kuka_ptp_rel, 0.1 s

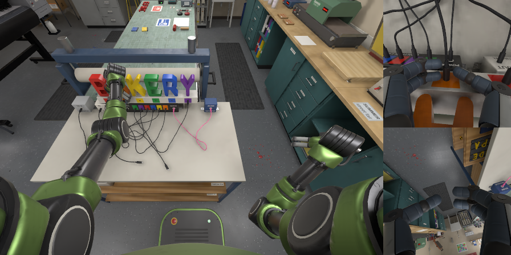R joints 43 7 135 -11 -104 -120, 423 -486 175, 49 11 -86, 11 98 19, 18, tips 0 -18 130, 12 17 130, -12 17 130. L joints 13 53 46 -34 -86 -108, 746 423 105, 3 -7 -100, 8 99 -7, 18, tips 0 18 130, 12 -17 131, -12 -17 130. Torso joints 585. Base. Head 0 55. Camera 106 0 760, 57 0 -82, 0 -100 0

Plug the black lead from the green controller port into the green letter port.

R: GRIP(18.0)
L: PTP_REL {A1 0.07, A2 -0.78, A3 3.21, A4 0.08, A5 -1.98, A6 -1.41}
L: GRIP(17.4)
